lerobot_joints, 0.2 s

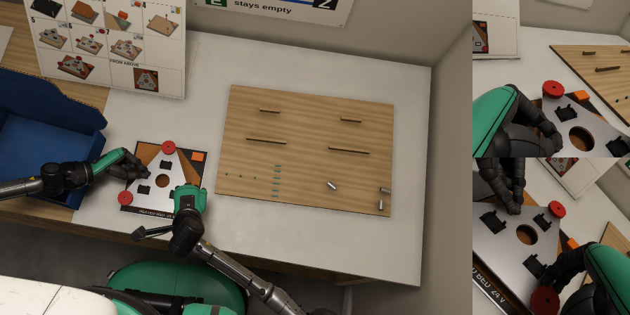R joints 11 44 -51 133 5 -76 54, 327 -86 51, -1 0 -100, 98 19 -1, 30, tips 12 23 124, 24 68 125, 6 69 125, -10 42 56, -22 42 51. L joints 57 55 -99 103 -6 2 128, 400 37 43, -19 -77 -61, -97 24 -1, 0, tips 17 -47 123, 17 -54 126, 6 -45 63, -10 -43 56, -22 -42 51. Torso joints 365. Base. Camera 124 -239 1146, 30 4 -95, 12 -99 0
{"right_j1.pos": 10.5, "right_j2.pos": 44.2, "right_j3.pos": -51.4, "right_j4.pos": 132.7, "right_j5.pos": 5.5, "right_j6.pos": -76.5, "right_j7.pos": 53.6, "right_grip.pos": 32, "right_thumb_x.pos": 12.3, "right_thumb_y.pos": 23.1, "right_thumb_z.pos": 124.1, "right_index_x.pos": 24.4, "right_index_y.pos": 68.3, "right_index_z.pos": 125.3, "right_middle_x.pos": 5.9, "right_middle_y.pos": 68.7, "right_middle_z.pos": 125.3, "right_ring_x.pos": -10.1, "right_ring_y.pos": 42.5, "right_ring_z.pos": 56.0, "right_little_x.pos": -22.0, "right_little_y.pos": 42.2, "right_little_z.pos": 50.7, "left_j1.pos": 56.8, "left_j2.pos": 54.9, "left_j3.pos": -99.0, "left_j4.pos": 103.0, "left_j5.pos": -5.7, "left_j6.pos": 1.9, "left_j7.pos": 128.3, "left_grip.pos": 0, "left_thumb_x.pos": 16.8, "left_thumb_y.pos": -47.0, "left_thumb_z.pos": 122.8, "left_index_x.pos": 17.4, "left_index_y.pos": -54.0, "left_index_z.pos": 126.3, "left_middle_x.pos": 6.3, "left_middle_y.pos": -45.0, "left_middle_z.pos": 63.5, "left_ring_x.pos": -10.3, "left_ring_y.pos": -42.9, "left_ring_z.pos": 55.8, "left_little_x.pos": -21.9, "left_little_y.pos": -41.5, "left_little_z.pos": 50.8, "t1.pos": 365.1, "forward.pos": 0.0, "left.pos": 0.0, "turn_left.pos": 0.0}

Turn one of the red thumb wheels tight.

{"right_j1.pos": 7.1, "right_j2.pos": 30.9, "right_j3.pos": -52.2, "right_j4.pos": 129.0, "right_j5.pos": -11.6, "right_j6.pos": -95.7, "right_j7.pos": 70.3, "right_grip.pos": 16, "right_thumb_x.pos": 16.1, "right_thumb_y.pos": 36.4, "right_thumb_z.pos": 120.4, "right_index_x.pos": 22.8, "right_index_y.pos": 61.0, "right_index_z.pos": 123.6, "right_middle_x.pos": 5.8, "right_middle_y.pos": 60.6, "right_middle_z.pos": 122.8, "right_ring_x.pos": -10.2, "right_ring_y.pos": 42.7, "right_ring_z.pos": 55.9, "right_little_x.pos": -21.5, "right_little_y.pos": 41.9, "right_little_z.pos": 51.0, "left_j1.pos": 56.6, "left_j2.pos": 54.1, "left_j3.pos": -99.6, "left_j4.pos": 101.9, "left_j5.pos": -5.8, "left_j6.pos": 1.6, "left_j7.pos": 128.2, "left_grip.pos": 0, "left_thumb_x.pos": 20.5, "left_thumb_y.pos": -82.0, "left_thumb_z.pos": 100.8, "left_index_x.pos": 25.2, "left_index_y.pos": -10.9, "left_index_z.pos": 98.3, "left_middle_x.pos": 6.3, "left_middle_y.pos": -44.9, "left_middle_z.pos": 63.6, "left_ring_x.pos": -10.4, "left_ring_y.pos": -43.0, "left_ring_z.pos": 55.5, "left_little_x.pos": -21.5, "left_little_y.pos": -41.6, "left_little_z.pos": 50.8, "t1.pos": 364.5, "forward.pos": -0.1, "left.pos": -0.2, "turn_left.pos": 0.0}
